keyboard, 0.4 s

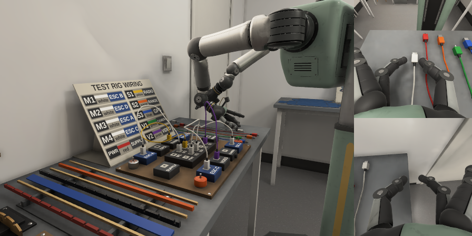R 139 236 1422, -61 67 43, 52 -6 85, 23, tips 0 -21 145, 23 103 129, 0 20 147, -23 102 129. L 302 287 1129, 74 52 -42, -52 6 -85, 25, tips 0 22 145, 23 -103 129, 0 -20 147, -23 -102 129. Base. Camera 317, 0 21 98, 100 0 0

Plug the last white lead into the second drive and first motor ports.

L> d5 f14 s3 q1
